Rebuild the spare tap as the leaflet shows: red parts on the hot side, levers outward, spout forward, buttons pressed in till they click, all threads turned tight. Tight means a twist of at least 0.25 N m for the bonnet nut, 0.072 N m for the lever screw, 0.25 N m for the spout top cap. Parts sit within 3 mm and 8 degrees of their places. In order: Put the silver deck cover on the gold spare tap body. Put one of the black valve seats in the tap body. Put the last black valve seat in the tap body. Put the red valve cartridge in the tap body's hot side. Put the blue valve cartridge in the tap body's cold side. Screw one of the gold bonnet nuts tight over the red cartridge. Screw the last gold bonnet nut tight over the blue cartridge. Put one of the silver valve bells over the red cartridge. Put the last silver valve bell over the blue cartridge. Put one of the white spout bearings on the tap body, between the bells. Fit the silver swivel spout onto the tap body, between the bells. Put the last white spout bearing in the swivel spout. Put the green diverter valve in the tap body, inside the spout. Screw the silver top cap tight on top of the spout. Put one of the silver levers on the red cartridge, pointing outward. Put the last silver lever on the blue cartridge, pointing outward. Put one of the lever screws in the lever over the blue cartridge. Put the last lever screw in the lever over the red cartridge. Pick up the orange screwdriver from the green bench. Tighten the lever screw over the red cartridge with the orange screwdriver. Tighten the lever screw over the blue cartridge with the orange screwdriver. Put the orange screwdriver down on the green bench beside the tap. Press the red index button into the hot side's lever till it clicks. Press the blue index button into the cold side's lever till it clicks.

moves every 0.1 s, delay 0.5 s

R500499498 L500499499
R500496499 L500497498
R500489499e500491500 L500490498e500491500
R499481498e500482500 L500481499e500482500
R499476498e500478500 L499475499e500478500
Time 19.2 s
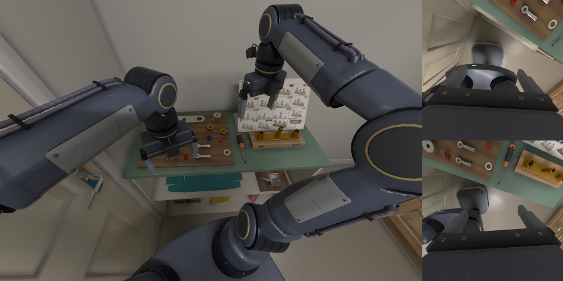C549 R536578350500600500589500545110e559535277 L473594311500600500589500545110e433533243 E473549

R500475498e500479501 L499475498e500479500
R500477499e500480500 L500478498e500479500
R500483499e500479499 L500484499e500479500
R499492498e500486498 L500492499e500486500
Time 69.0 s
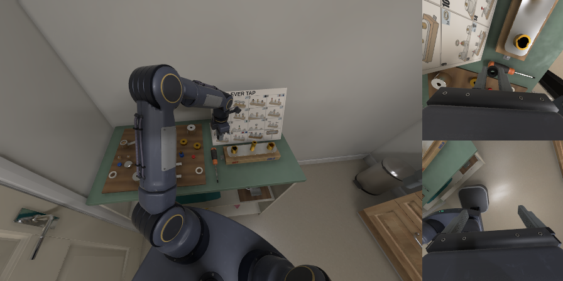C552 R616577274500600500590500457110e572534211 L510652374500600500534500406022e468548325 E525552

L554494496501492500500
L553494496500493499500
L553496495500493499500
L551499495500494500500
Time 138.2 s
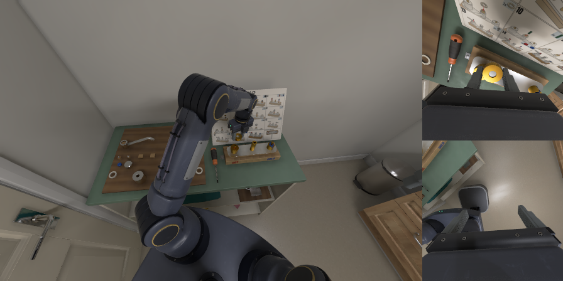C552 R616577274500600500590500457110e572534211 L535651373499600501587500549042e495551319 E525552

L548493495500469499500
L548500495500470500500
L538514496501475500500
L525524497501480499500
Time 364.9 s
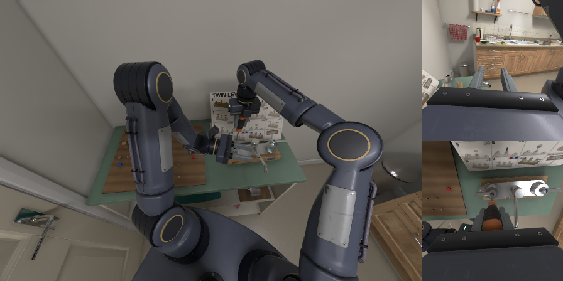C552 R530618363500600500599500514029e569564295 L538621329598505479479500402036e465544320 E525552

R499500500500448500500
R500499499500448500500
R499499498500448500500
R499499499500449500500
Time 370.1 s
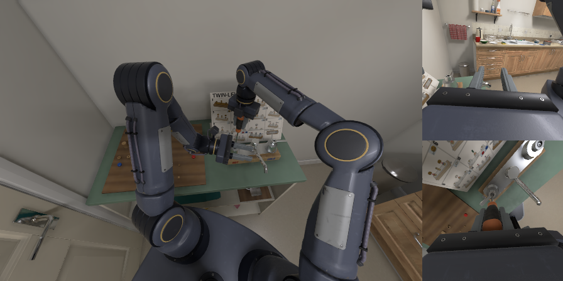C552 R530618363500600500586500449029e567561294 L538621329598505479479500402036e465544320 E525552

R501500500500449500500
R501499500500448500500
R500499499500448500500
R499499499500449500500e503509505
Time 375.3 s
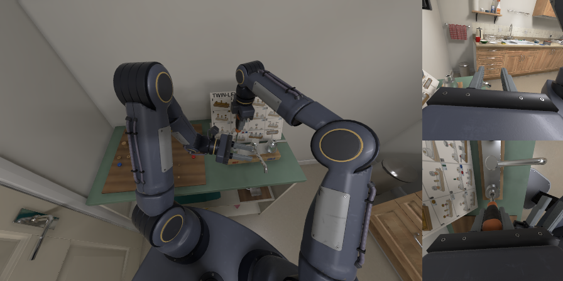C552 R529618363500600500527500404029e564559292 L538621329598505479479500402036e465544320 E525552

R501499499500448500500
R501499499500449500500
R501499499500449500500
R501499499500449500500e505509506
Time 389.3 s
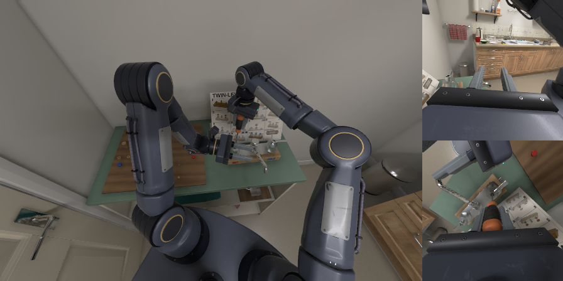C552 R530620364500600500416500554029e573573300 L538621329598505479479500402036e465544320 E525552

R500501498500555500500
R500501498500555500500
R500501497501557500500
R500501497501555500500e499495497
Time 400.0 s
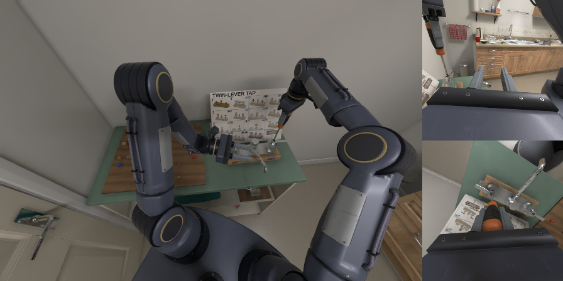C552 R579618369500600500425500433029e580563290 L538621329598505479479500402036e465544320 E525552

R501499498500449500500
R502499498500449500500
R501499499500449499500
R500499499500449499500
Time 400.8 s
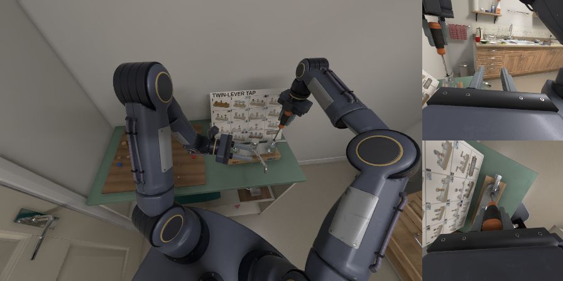C552 R579618368500600501563501422029e585565290 L538621329598505479479500402036e464544320 E525552

R501499499500449500500
R500499500500449500500
R499499500500449499500
R499499499500449499500e502508504
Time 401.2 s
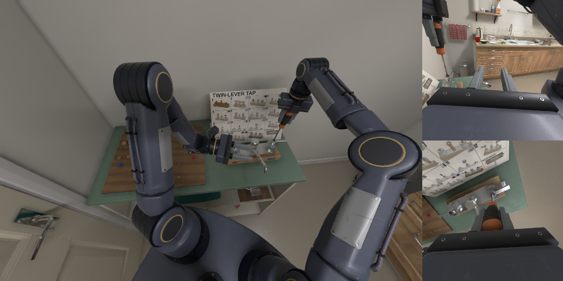C552 R580618368500600501598500478029e587567290 L538621329598505479479500402036e465544320 E525552

R500499499500449500500
R500499500500449500500
R499499500500448500500
R499499499500449500500
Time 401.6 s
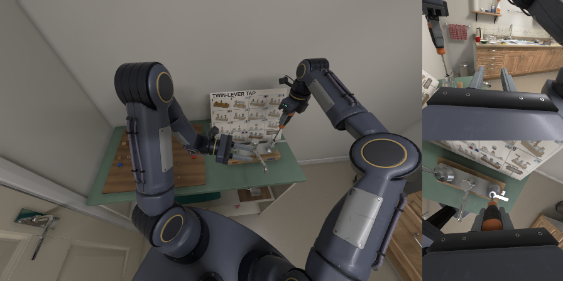C552 R580618369500600501580500560029e589569291 L538622329598505479479500402036e465545320 E525552

R499500499500451500500
R500502499500462500500
R500504499500478500500
R500503499500510500500e502503501
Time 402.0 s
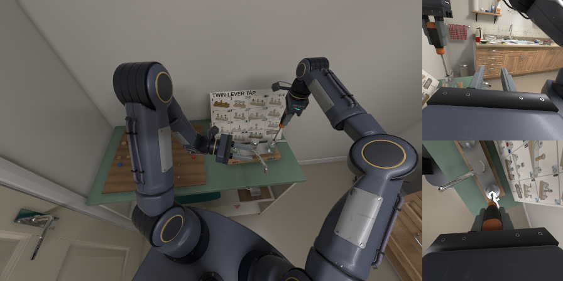C552 R580618369500600500515500599029e590571292 L538621329598505479479500402036e464544320 E525552

R500501499501539500500
R500501499501553500500
R500501499501555500500
R500501499501555500500e499498499
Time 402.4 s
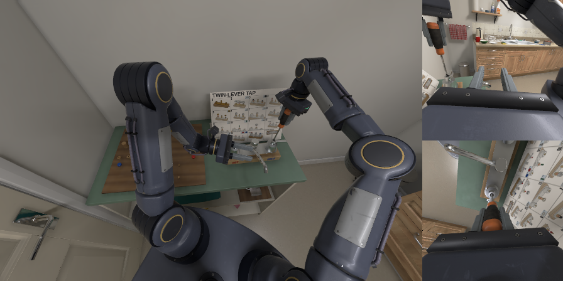C552 R580618369500600500449500586029e590572292 L538621329598505479479500402036e464544320 E525552

R500501498501556500500
R500501498501556500500
R499501498501555500500
R499501499501555500500
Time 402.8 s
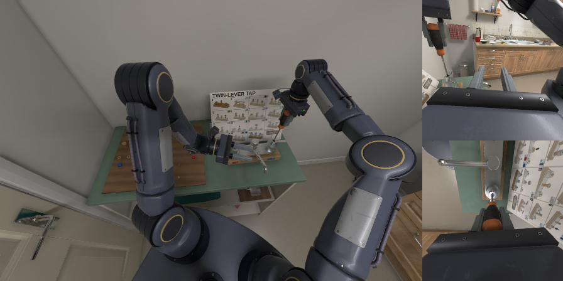C552 R580619369500600500488500599029e590572292 L538622329598505479479500402036e465545321 E525552

R499501499500556500500e497499500
R499501499500556500500
R499501498501555500500
R499501498501556500500
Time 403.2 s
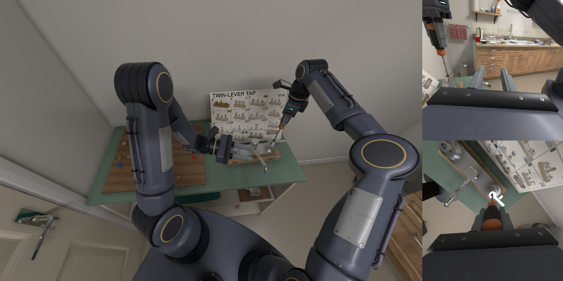C552 R580619369500600500563500578029e589570291 L538621329598505479479500402036e465544320 E525552

R499501499501555500500
R499501499501555500500
R499501499501556500500e497498500
R499501499501555500500
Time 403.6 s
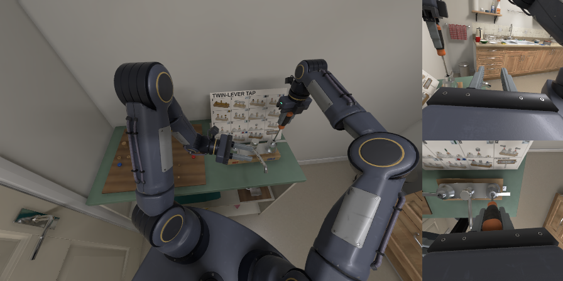C552 R580619369501600500600500509029e588568291 L538621329598505479479500402036e465544320 E525552

R499501499501554500500
R499501500501555500500
R499501500500556500500
R499501500500554501500
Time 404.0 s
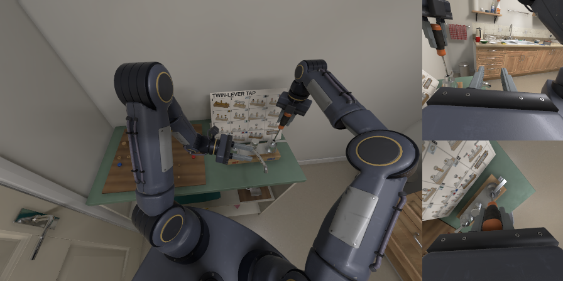C552 R579619368501600500575500434029e585565290 L538621329598505479479500402036e465544320 E525552

R499501500501555500500e496499501
R499501500501556500500
R500501500501551500500
R500501500501532500500
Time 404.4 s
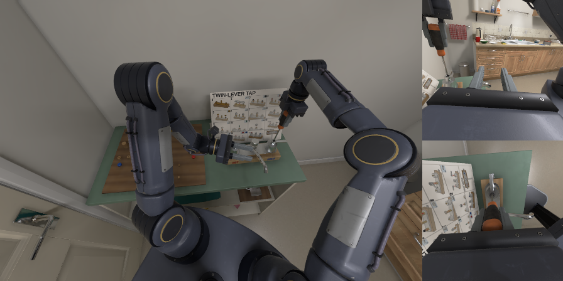C552 R579619368501600500513500401029e583564290 L538621329598505479479500402036e465544320 E525552

hold
hold
hold
R500498499501495501500
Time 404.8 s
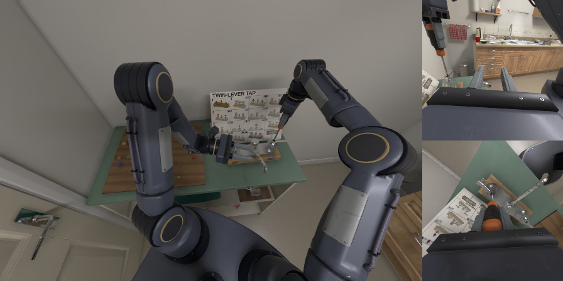C552 R579619369501600500429501429029e580563291 L538621329598505479479500402036e465544320 E525552

R500496499501487501500
R499495498500472500500
R499497498500457500500
R500499497500451500500
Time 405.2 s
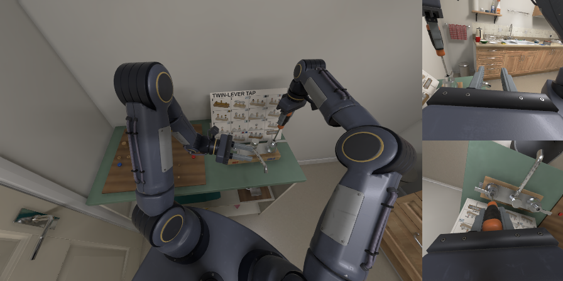C552 R579619369501600500413501451029e579563291 L538621329598505479479500402036e465544320 E525552

R501499497500449500500
R501498498500448500500e508506501
R500499498500448500500
R501500498500450500500
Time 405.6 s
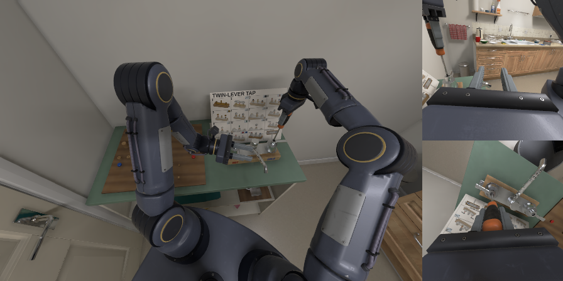C552 R579618369500600500421500439029e580562290 L538621329598505479479500402036e464544320 E525552

R500499498500449500500
R501499498499448500500
R501499498499448500500
R501499499500448500500e506507503
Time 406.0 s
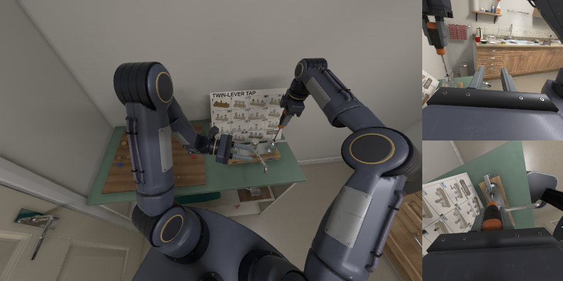C552 R579618369500600500492500400029e583563290 L538621329598505479479500402036e465544320 E525552

R500500499500449500500
R501500499500449500500
R500499499500449500500
R501498499500448499500
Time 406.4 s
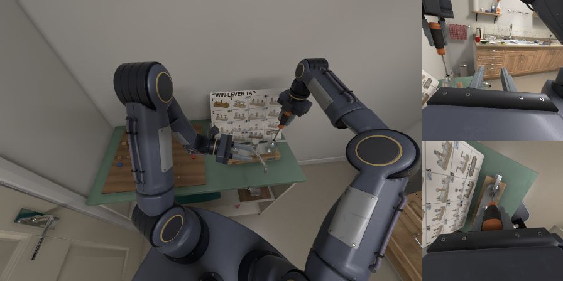C552 R579618368500600500563500422029e585565290 L538621329598505479479500402036e464544320 E525552

R500499500500448499500
R500499500500449500500e504508502
R500500499500448500500
R500500499500449500500
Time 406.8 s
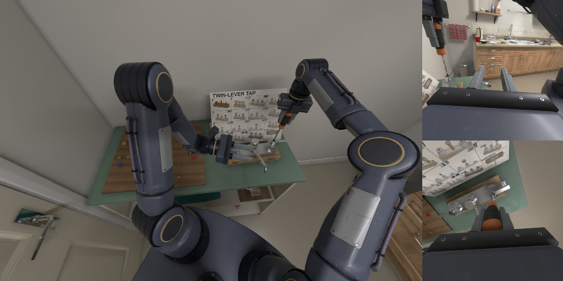C552 R580618368500600500599500488029e587567290 L538621329598505479479500402036e465544320 E525552

R499499500500448500500
R499499500500449500500
R500499499500449500500e503507503
R500499499500449500500
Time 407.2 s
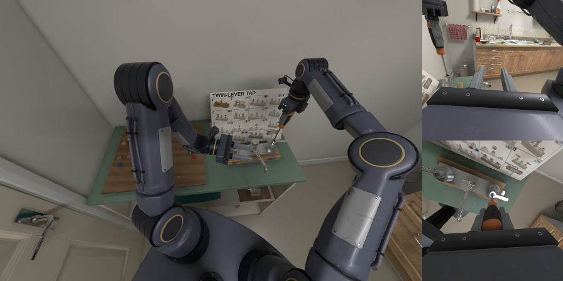C552 R580618369500600500580500561029e588569291 L538621329598505479479500402036e465544320 E525552

R500500499500451500500
R499502499500462499500
R499504499500479500500
R499503499501510500500
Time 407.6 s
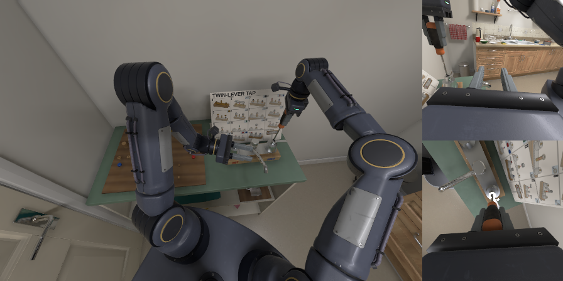C552 R580618369500600500515500599029e589571292 L538621329598505479479500402036e465544320 E525552

R500501499501539500500
R500501499501553500500e500500500
R500501499501554500500
R500501499501554500500
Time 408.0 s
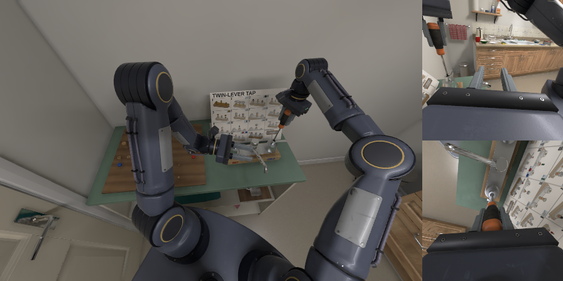C552 R580618369500600500453500588029e590573292 L538621329598505479479500402036e464544320 E525552

R500501498501555500500
R500501498501556500500
R500501498501556500500
R500501499501555500500
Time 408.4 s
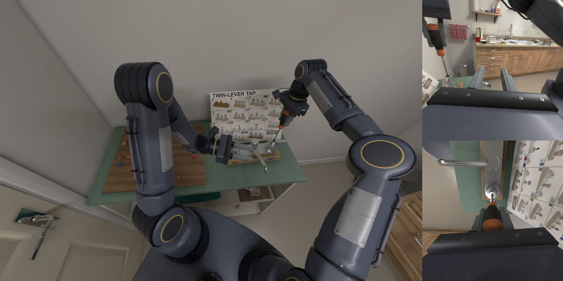C552 R580619369501600500488500599029e590572292 L538621329598505479479500402036e465544320 E525552

R499501499501556500500e498498500
R499501499501556500500
R499501498501557500500
R499501499501556500500
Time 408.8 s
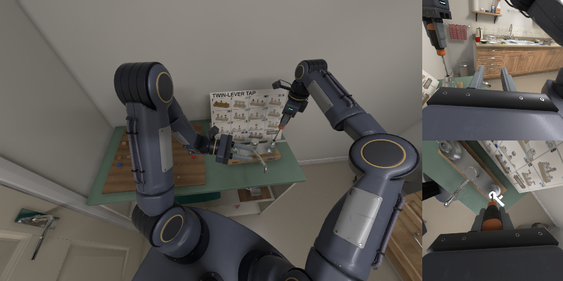C552 R580619369501600500555500584029e589570291 L538621329598505479479500402036e465544320 E525552

R499501499501556500500
R499501499501556500500
R499501499501555500500e497498500
R499501499501555500500
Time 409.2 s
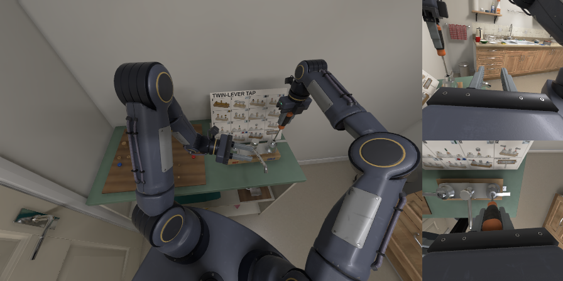C552 R580619369501600500598499519029e588568291 L538621329598505479479500402036e465544320 E525552

R499501499501556501500
R499501500501556500500
R499501500500555500500
R499501500500556500500
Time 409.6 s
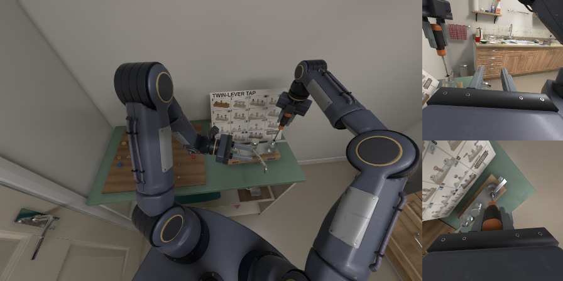C552 R579619368501600500575500433029e585565290 L538621329598505479479500402036e465544320 E525552

R499501500501556500500e496499501
R500501500501554500500
R500501500501552501500
R500501500501534500500
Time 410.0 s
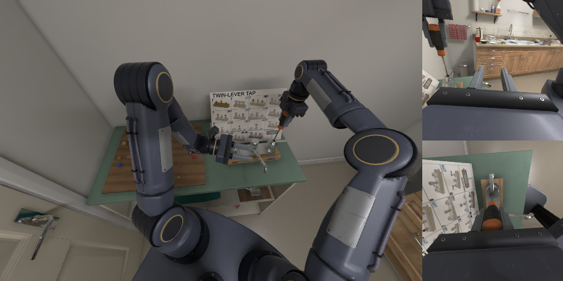C552 R579619369500600500504500400029e583564290 L538621329598505479479500402036e465544320 E525552

R499501499
hold
R500501499500501501500
hold
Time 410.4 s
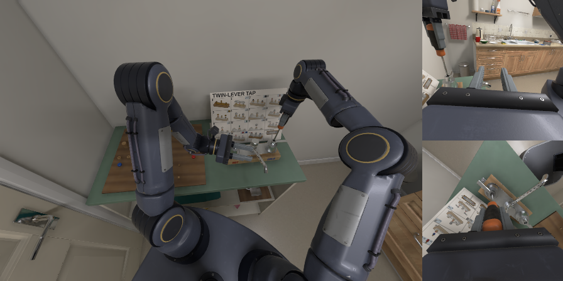C552 R579619369501600500431501428029e581563291 L538621329598505479479500402036e465544320 E525552

hold
R499498499501495500500
R499496498501487500500
R499495498500471500500
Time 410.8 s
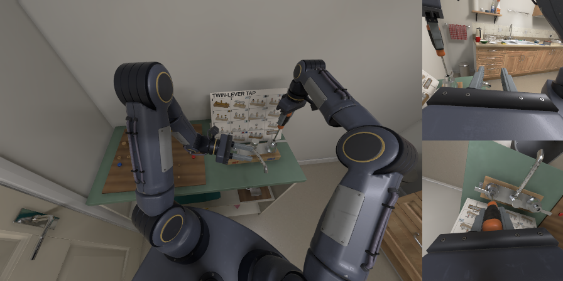C552 R579619369501600500413501451029e579562290 L538621329598505479479500402036e465544320 E525552

R500497498500457500500
R501499498500451500500
R501499498500448500500
R500499498500449500500e508506502
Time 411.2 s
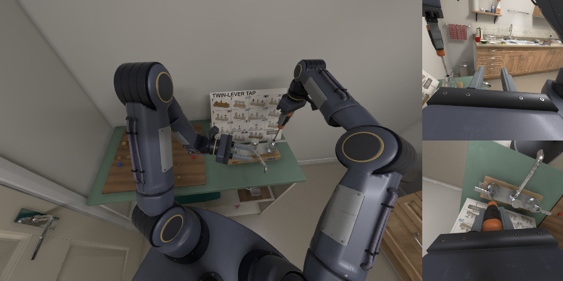C552 R579619369501600500413500451029e579562291 L538621329598505479479500402036e465544320 E525552

R500499498499448500500
R501499497499449500500
R500499498500449500500
R501499498500449500500
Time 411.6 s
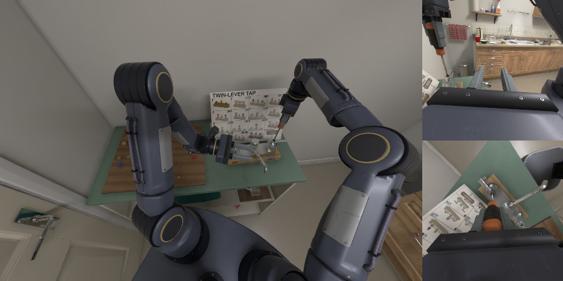C552 R579618369501600501455501411029e581563290 L538621329598505479479500402036e465544320 E525552

R501499498500448500500
R501500499500448500500
R500500499500449500500e506508503
R501499499500448500500
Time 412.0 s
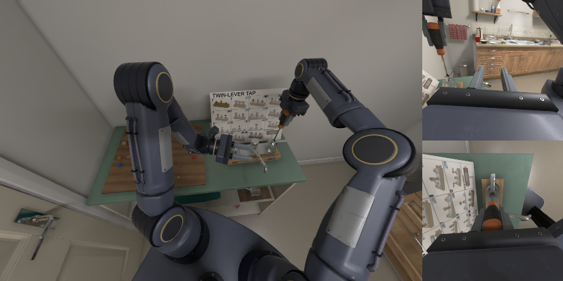C552 R579618369500600500520500402029e584564290 L538621329598505479479500402036e464544320 E525552

R501499499500448499500
R501499499500448499500
R500499499500449500500
R500499500500449500500
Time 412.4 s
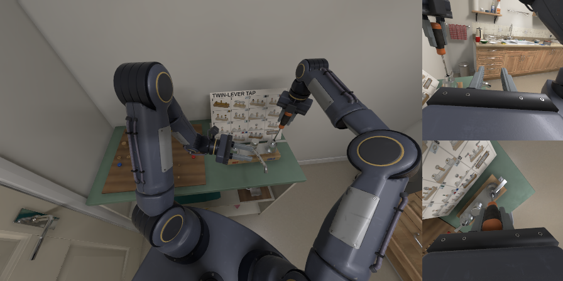C552 R579618368500600501587500451029e586565290 L538621329598505479479500402036e464544320 E525552

R500499500500448500500e503508504
R500499500500449499500
R500499499500449499500
R499499499500449500500
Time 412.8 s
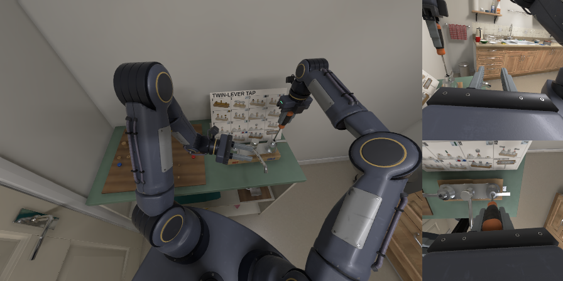C552 R580618368500600500596500527029e588568290 L538621329598505479479500402036e464544320 E525552

R499499499500448500500
R499499500500449500500e502508504
R499500499500451500500
R499503499500461500500
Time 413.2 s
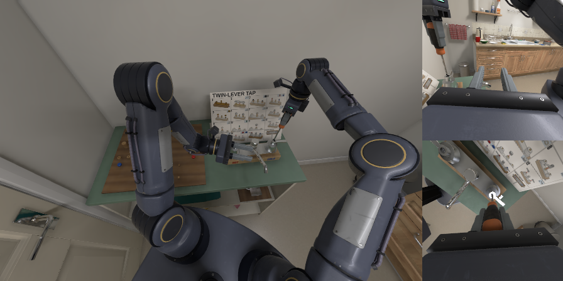C552 R580618369500600500551500586029e589570291 L538621329598505479479500402036e464544320 E525552

R499504499500478500500
R500503499500510500500
R500502499501538500500
R500501499501552500500
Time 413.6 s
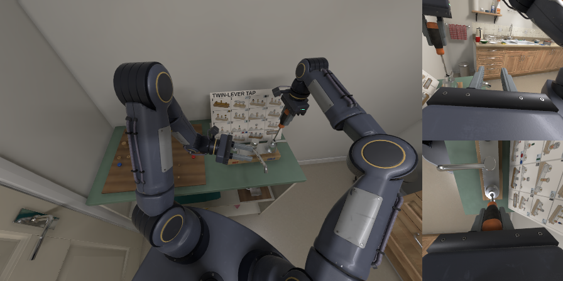C552 R580618369500600500478500598029e590572292 L538621329598505479479500402036e464544320 E525552

R500501499501555500500e499498499
R500501499501556500500
R500501498501555500500
R500501498501555500500
